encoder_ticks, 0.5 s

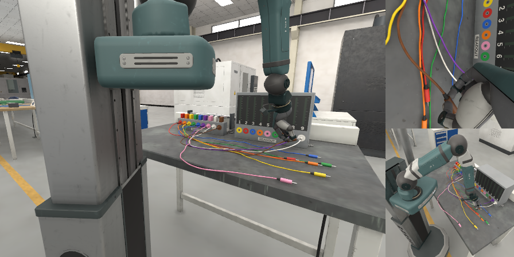R joints -37 53 116 -19 -66, 470 282 74, 49 -32 -81, 3 94 -35, 1, tips 18 35 106, 19 57 107, 6 45 63. Torso joints 820. Base. Camera 129 -393 260, -5 98 -20, 100 5 0
1623,2647,3364,1829,1302,1,18,35,106,19,57,107,6,45,63,820,0,0,2048

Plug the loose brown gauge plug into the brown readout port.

1578,2659,3287,1961,1123,0,18,39,104,20,53,105,6,45,63,820,0,0,2048
